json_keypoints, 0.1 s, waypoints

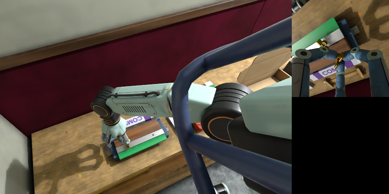R 374 396 88, 0 0 -100, 81 58 1, 9, tips 0 -15 132, 9 6 132, -10 6 132. Base. Camera 2 374 783, 61 -18 -77, -31 -95 -3
{"arm": {"points": [373.9, 395.2, 208.2, 362.5, 387.3, 88.1, 386.2, 404.2, 88.3], "thumb": [0.0, -14.8, 132.4], "index": [9.1, 5.7, 131.7], "middle": [-10.3, 6.4, 132.1]}, "base": [0.0, 0.0, 0.000]}

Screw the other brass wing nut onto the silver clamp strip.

{"arm": {"points": [366.7, 323.3, 208.0, 358.5, 317.4, 88.0, 374.9, 328.9, 88.0], "thumb": [0.0, -8.8, 129.4], "index": [4.3, 2.6, 128.6], "middle": [-4.3, 0.4, 127.2]}, "base": [0.2, 0.1, 0.000]}
